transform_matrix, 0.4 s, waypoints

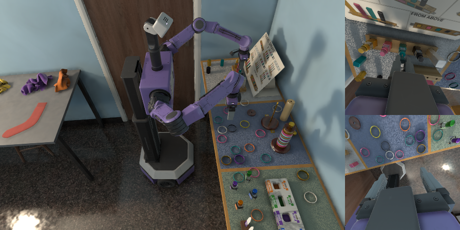R 451 -270 313, 0 0 -100, 0 -100 0, 94. L 618 320 130, 0 0 -100, 6 -100 0, 14. Base. Camera 267 -1084 1263, -10 64 -77, 100 5 -9
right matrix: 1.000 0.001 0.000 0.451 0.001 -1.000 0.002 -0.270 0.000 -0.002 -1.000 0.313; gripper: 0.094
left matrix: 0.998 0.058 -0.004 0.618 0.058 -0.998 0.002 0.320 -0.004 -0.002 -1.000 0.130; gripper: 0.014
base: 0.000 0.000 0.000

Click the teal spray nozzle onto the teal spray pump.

right matrix: 1.000 0.001 0.000 0.450 0.001 -1.000 0.002 -0.270 0.000 -0.002 -1.000 0.313
left matrix: 0.998 0.059 0.000 0.619 0.059 -0.998 0.003 0.320 0.001 -0.003 -1.000 0.123; gripper: 0.000
